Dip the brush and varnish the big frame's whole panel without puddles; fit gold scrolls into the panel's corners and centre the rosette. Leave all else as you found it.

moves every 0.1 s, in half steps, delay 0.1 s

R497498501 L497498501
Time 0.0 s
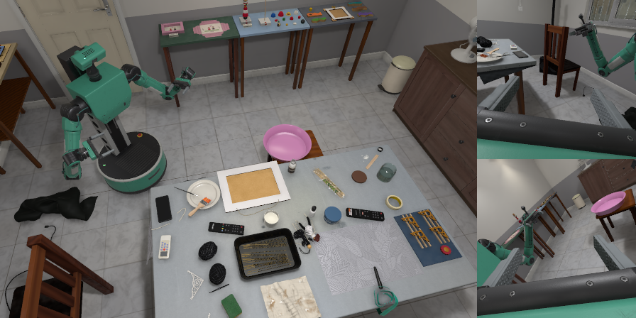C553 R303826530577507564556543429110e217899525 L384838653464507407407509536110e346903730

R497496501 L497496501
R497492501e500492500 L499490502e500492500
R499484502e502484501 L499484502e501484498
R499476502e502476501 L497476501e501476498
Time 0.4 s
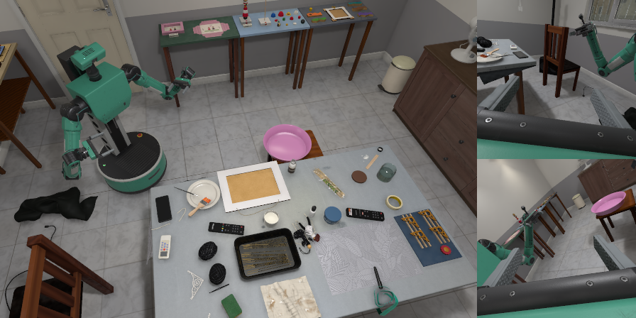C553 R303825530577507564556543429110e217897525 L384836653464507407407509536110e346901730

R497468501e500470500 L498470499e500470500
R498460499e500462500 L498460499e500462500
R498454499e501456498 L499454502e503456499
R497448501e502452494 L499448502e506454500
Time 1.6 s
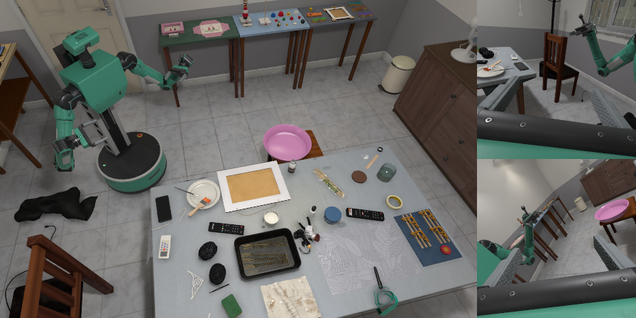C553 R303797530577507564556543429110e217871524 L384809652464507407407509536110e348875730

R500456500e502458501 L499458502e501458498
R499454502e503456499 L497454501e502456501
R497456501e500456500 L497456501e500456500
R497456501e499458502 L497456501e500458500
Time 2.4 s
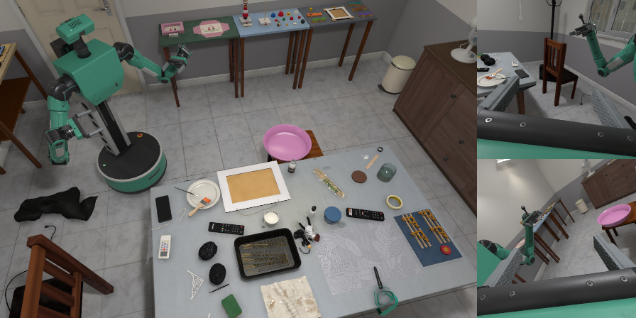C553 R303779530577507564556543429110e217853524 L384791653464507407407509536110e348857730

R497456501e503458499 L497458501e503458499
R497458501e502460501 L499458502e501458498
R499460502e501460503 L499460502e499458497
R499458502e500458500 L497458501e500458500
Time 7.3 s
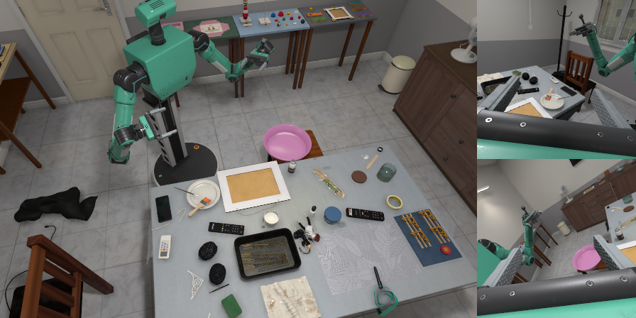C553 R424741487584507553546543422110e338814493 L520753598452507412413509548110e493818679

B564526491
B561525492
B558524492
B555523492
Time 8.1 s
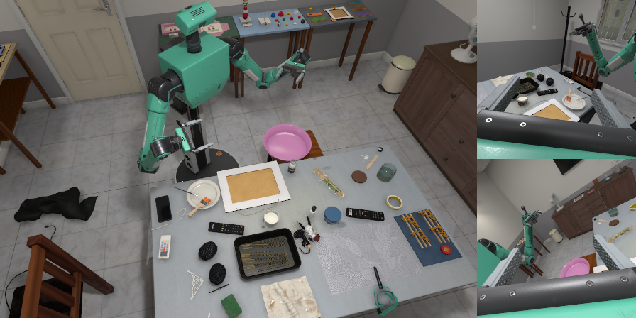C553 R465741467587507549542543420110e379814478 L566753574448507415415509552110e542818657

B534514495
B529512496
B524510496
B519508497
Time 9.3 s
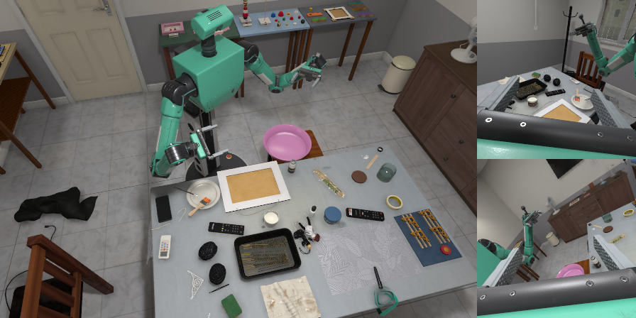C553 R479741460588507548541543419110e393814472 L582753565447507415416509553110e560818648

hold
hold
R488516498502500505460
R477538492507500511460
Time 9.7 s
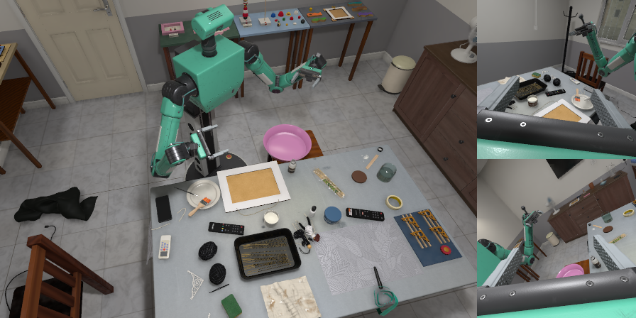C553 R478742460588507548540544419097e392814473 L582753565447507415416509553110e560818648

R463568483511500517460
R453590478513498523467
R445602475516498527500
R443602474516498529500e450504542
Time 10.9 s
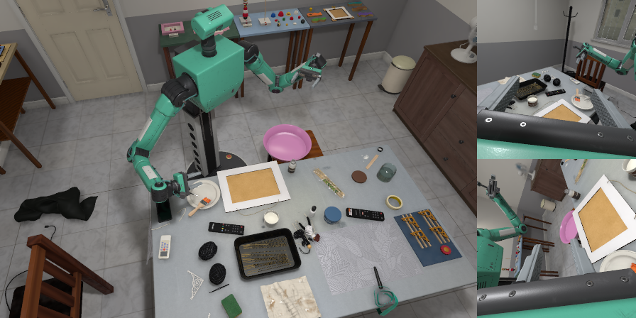C553 R447804444574535557506582443043e358805490 L582753565447507415416509553110e560818648

R445602475516498529500e463448477
R443602476516498529500
R443602476516498529500e488462468
R445602477516498529500e495462460
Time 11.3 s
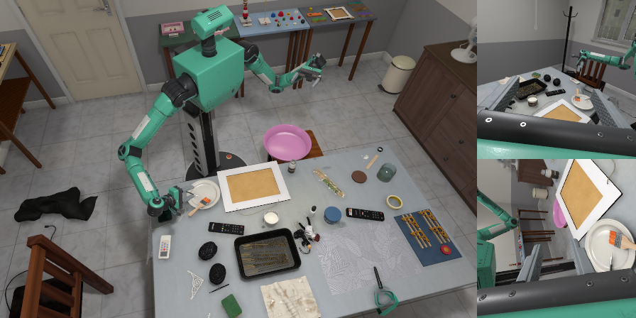C553 R435826438566542563490588453043e353797485 L582752565447507415416509553110e560818648

R445600475514500528500
R446596477514500526500e518486460
R457576483512498521500e519484462
R470550488507498515500e516488472
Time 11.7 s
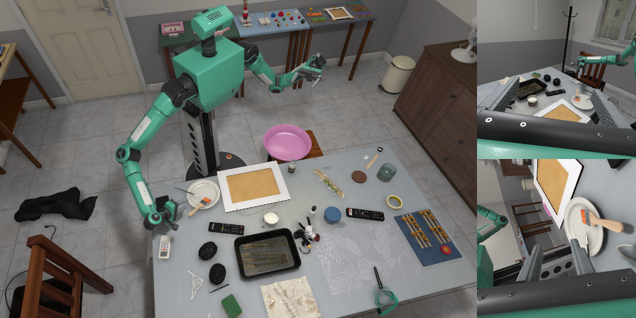C553 R425845433557545568474589463043e355792476 L582752565447507415416509553110e560818648

R487524495501500509500
R496506501
hold
hold
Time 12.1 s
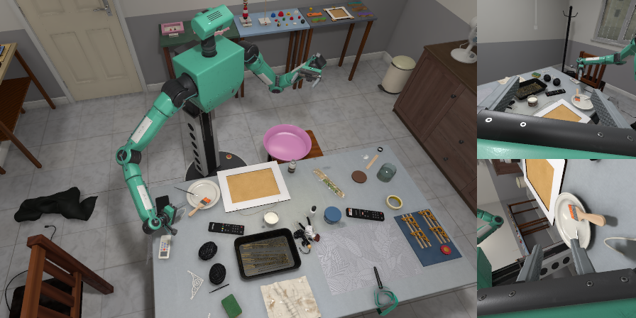C553 R423848432556547569471588463043e356791475 L582752565447507415416509553110e560818648

hold
hold
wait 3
R499512502
R497530501
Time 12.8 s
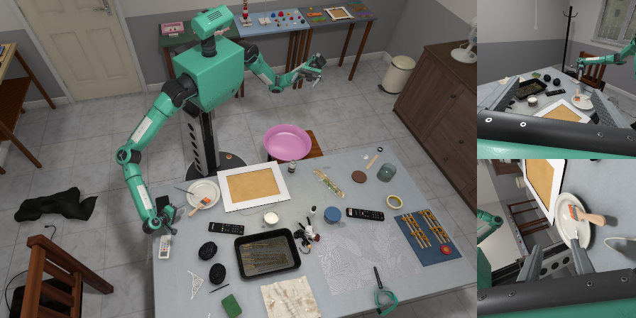C553 R423849432556547569471588463043e356792475 L582752565447507415416509553110e560818648

R494556498
R492574493
R494586494500502500500
R494582494
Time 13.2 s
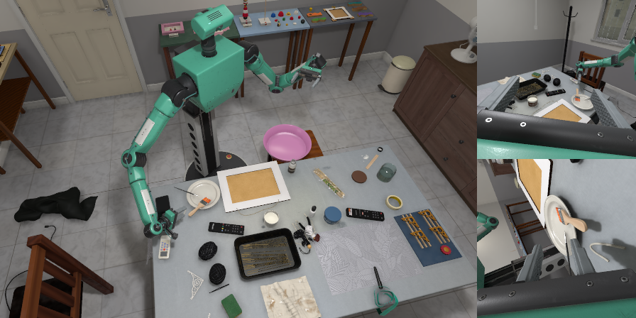C553 R422864431556546568471589464043e364798473 L582752565447507415416509553110e560818648

R493566496
R495542496499500502500
R498520499
hold
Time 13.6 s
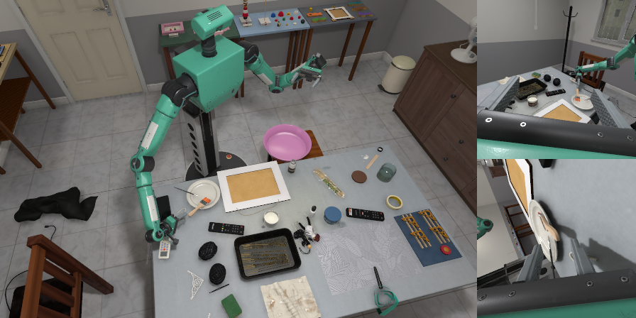C553 R421874430556546568470589464043e372803471 L582752565447507415416509553110e560818648

hold
hold
hold
R507506511
R516514520
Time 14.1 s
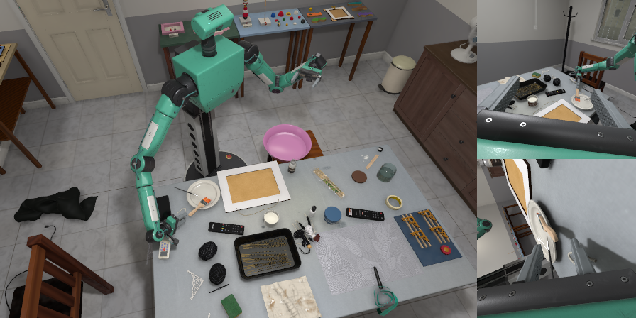C553 R421875430556547568470588464043e372803472 L582752565447507415416509553110e560818648

R525514532
R529508538
R531504540
R529502538e488512528
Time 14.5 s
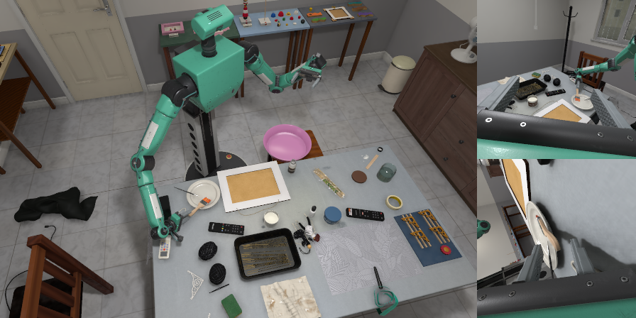C553 R427877437556547568470588464043e370805476 L582752565447507415416509553110e560818648

R525500532
R519498525500502500483
R512492515
R506486508500500500479
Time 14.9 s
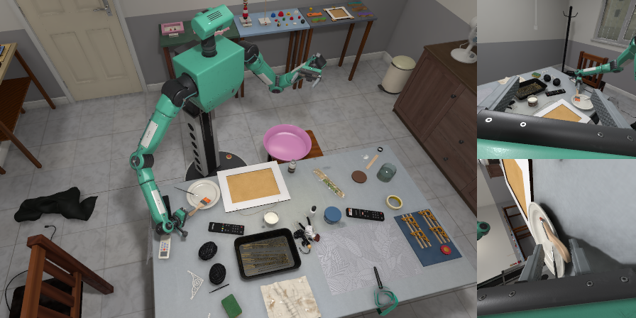C553 R432877442556547568469588464026e367806480 L582752565447507415416509553110e560818648

R504478508
R505472510500500500483
R506466513
R505470510
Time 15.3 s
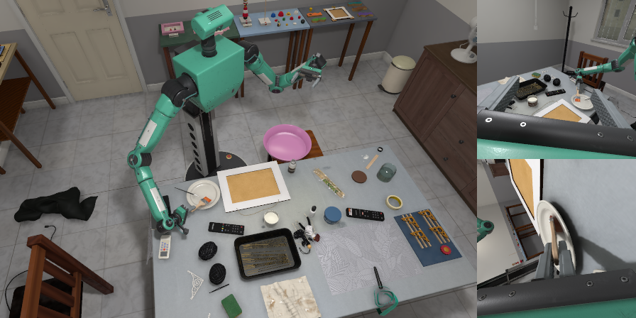C553 R433871444557545569471589465006e364804480 L582752565447507415416509553110e560818648

R504476508
R502480505
R501488504
R499494502498500499500
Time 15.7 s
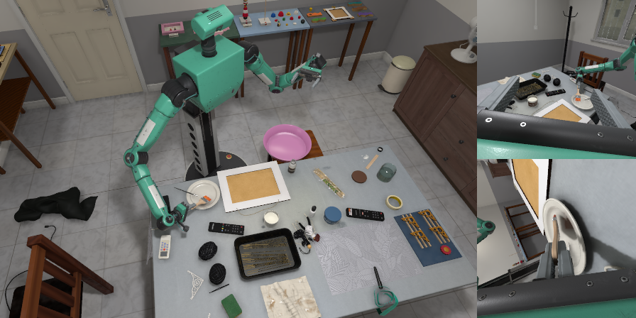C553 R434867445556547568469588464006e361802481 L582752565447507415416509553110e560818648

hold
hold
R499486502 L495516496502496501460
R502468501 L491536489504492499460
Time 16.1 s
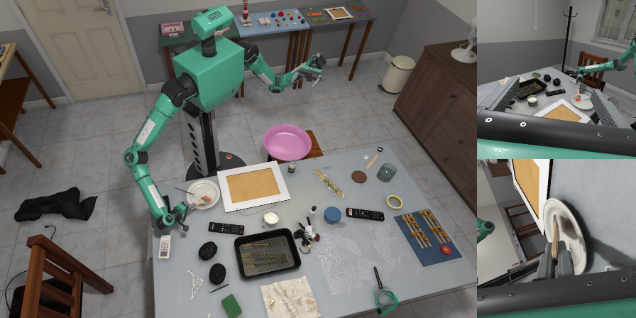C553 R434867445556547568470588464006e360802481 L582754564448508415415509553097e559818648

R512440502494504504500 L484564478506488500460
R521418505487508508500e455460508 L481588470508484501460
R532406505483512511500 L478602465510480501460
R541406503483512511500 L476604464511480499462
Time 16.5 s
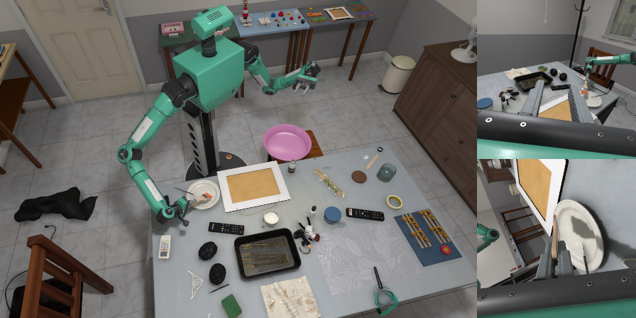C553 R438852445557556561463583459006e352794482 L578770558457512410410505543019e545825650

R556420498483512511500 L477604463511480499500
R570440494483514513500 L479604463513480500500e415526501
R587460487482514515500 L479604463513478500500
R594470484482514517500 L479602463511480499500
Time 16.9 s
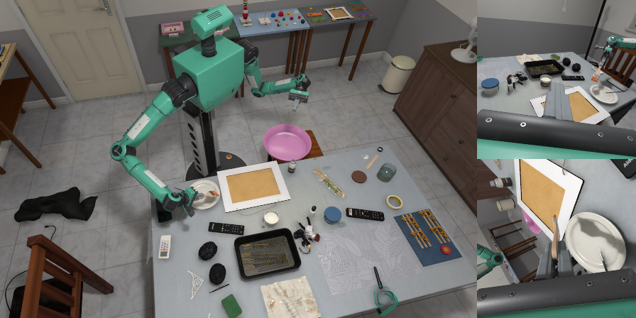C553 R452839444555568548451573453006e351787477 L574792550471520406405503530000e527830651

R601476484482514517500 L479604463510480501500
R603478484482514517500e567526453 L478604465512480502500e418514487
R604480485483514518500e581536456 L478604465513480500500
R604482485483514519500e593538456 L478602465511480499500
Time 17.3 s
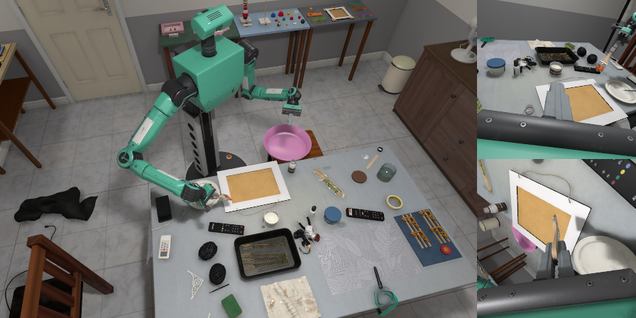C553 R473834440550580534437560450006e364792467 L569814541484527405401500516000e510833648

R607482484481514519500 L479604463511478499500
R609482484482514517500 L478604465511478499500
R609484484482514517500 L478604465513480500500
R609486484482514517500 L478602465512480502500e435500461
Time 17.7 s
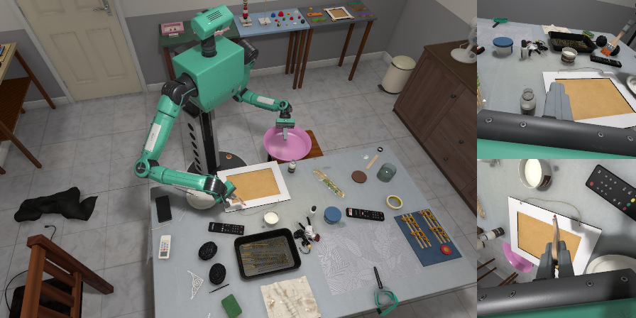C553 R496831436541589518425544450006e387798458 L565836533499534406400500501000e495833643

R611486485481514519500 L479602463510480501500e435498455
R611486485481514519500 L479604463511480499500e438496451
R610488487482514517500 L478604465511480499500e445496452
R606490487484512516500 L479596468510480501500
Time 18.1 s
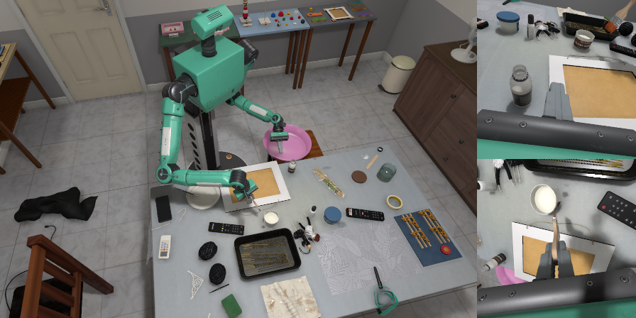C553 R519829432529596503416527454006e415800453 L561858525512541410401500487000e482833634

R584492490487510513500 L481576475508484501500
R555494493490506509500 L489550483506490500500
R524498498 L494524494
hold
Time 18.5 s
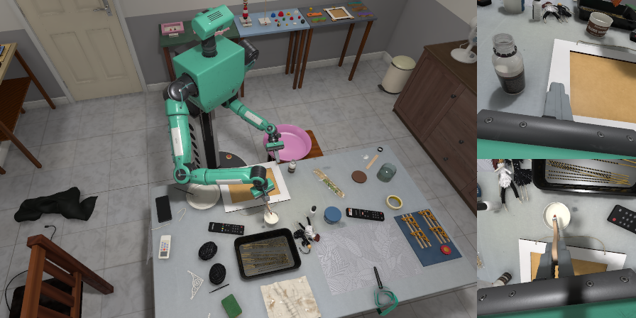C553 R532828430522597495412518457006e431798453 L558870520519545413402500479000e477832628

R499498504
hold
hold
hold
hold
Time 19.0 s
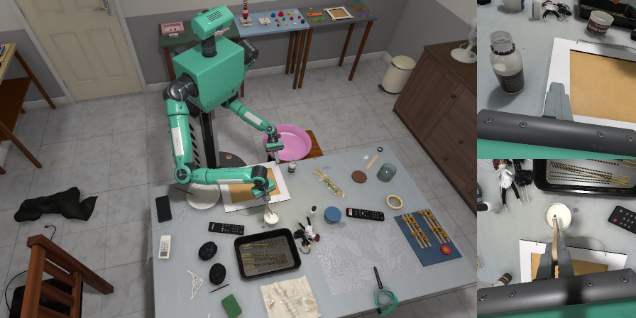C553 R532828431522597495412518456006e431798453 L558870520519545413402500479000e477832628

L501496504
hold
hold
hold
L501508496
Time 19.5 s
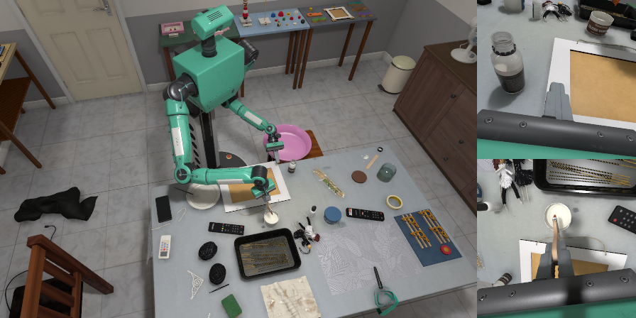C553 R532828431522597495412518456006e431798453 L559870521519545413402500479000e477832628

L502516488
L506528477
L509538467
L508542469
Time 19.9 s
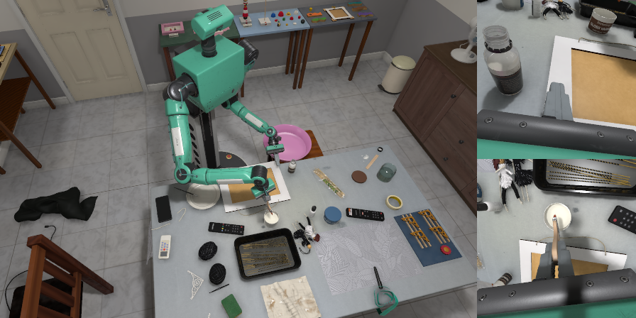C553 R532828431522597495412518456006e431798453 L560876516519545413402500479000e481834625

L506538477
L503532491
L501524498e506502487
L499522504e503500491
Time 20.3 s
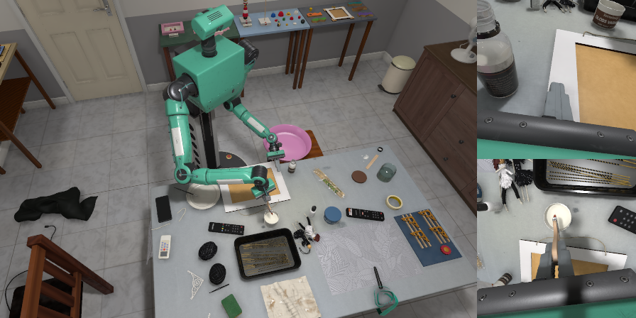C553 R532828431522597495412518456006e431798453 L561882512519545413402500479000e484835623

L498526506e506502496
L498532506504500501500e508504501
L498536506e507504498
Le503502497
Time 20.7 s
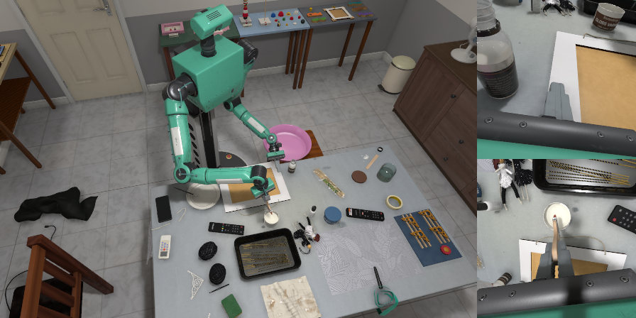C553 R532828431523597495412518456006e431798453 L561882512520542411402501478000e485835623

hold
hold
R509526499
R513552498
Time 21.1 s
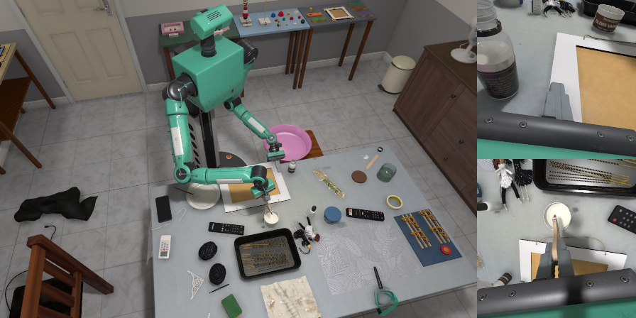C553 R532830431523597495412518456006e432798453 L561882512520541411402501478000e486835623

R513564498
R511558498498502499500
R509558499
R508556503
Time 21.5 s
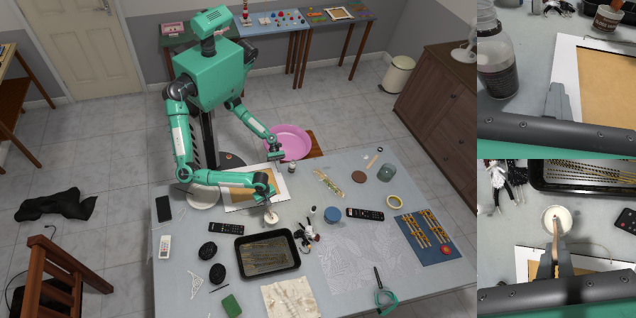C553 R534843430523597495412518457006e433801456 L561882512520541411402501478000e486835623

R506536502
hold
R502492501
R502478501
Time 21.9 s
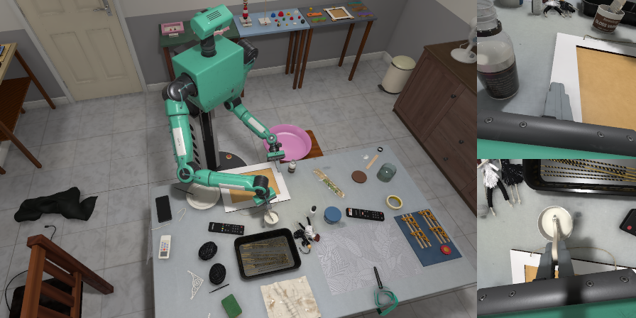C553 R535848430523597495412518457006e433803457 L561882512520541411402501478000e486835623

R502460501
R499446502e503490492
R499438502
R499444502
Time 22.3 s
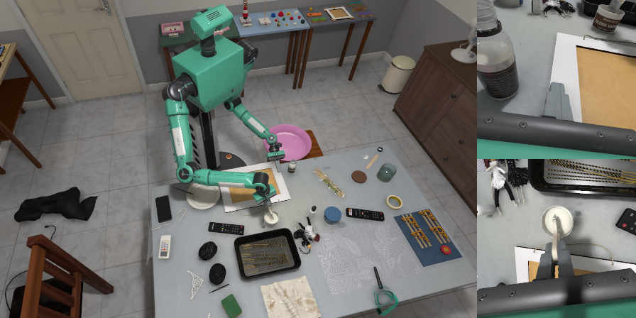C553 R534838430523597494412518457006e433801455 L561882512520541411402501478000e486835623

R502464501
hold
hold
hold
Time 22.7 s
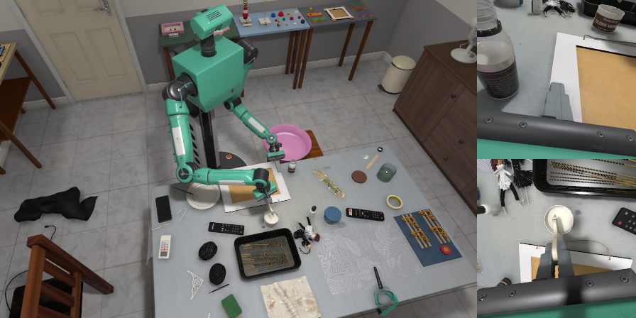C553 R534833430523597495412518457006e434799454 L561882512520541411402501478000e486835623

hold
hold
hold
hold
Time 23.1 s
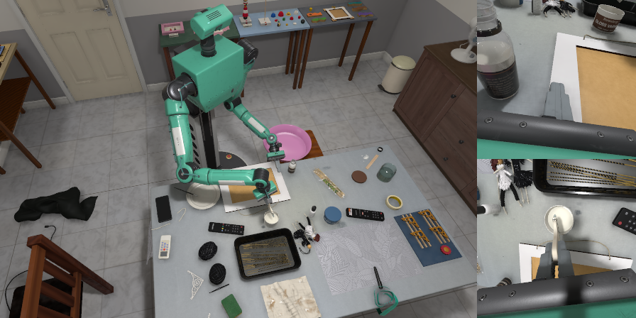C553 R534833430523597495412518457006e434799454 L561882512520541411402501478000e486835623

hold
hold
R504498501
hold
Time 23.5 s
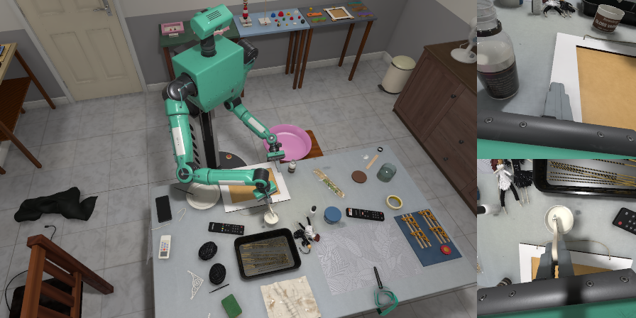C553 R535833430523597495412518457006e434799454 L561882512520541411402501478000e486835623

hold
R501498503
hold
hold
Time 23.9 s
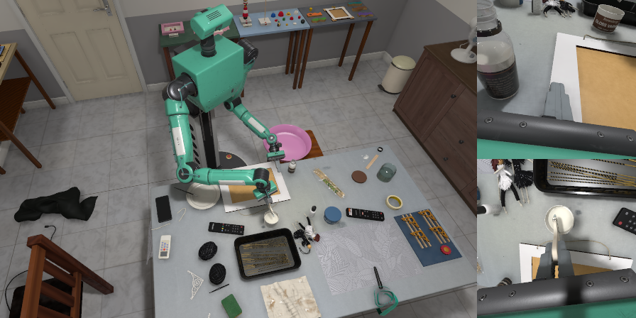C553 R535833430523597495412518457006e434799454 L561882512520541411402501478000e486835623

R502498501
hold
hold
R502498501
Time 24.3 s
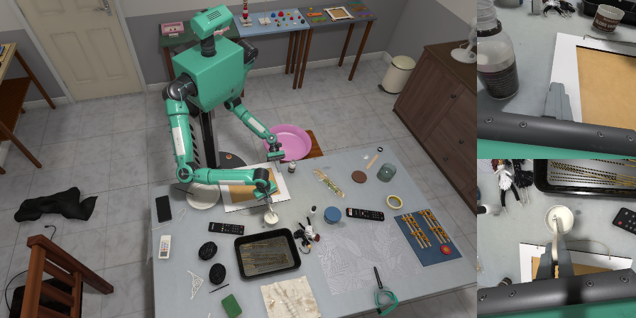C553 R535833430523597495412518457006e434799454 L561882512520541411402501478000e486835623

hold
hold
R503498503
hold
